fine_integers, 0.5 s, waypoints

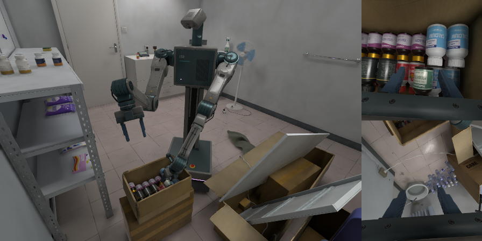R 786 -178 942, 27 30 -91, -40 90 18, 60. L 574 -93 494, -24 -39 -89, -67 73 -14, 63. Camera 1361 95 1354, -87 -13 -47, -16 99 3
78648,-17813,94232,-5286,27340,3512,5999,57404,-9263,49391,9465,-25689,4052,6336

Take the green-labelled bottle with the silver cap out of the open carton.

78649,-17808,88778,-5288,27342,3518,5999,57448,-9227,44051,9460,-25697,4048,6337
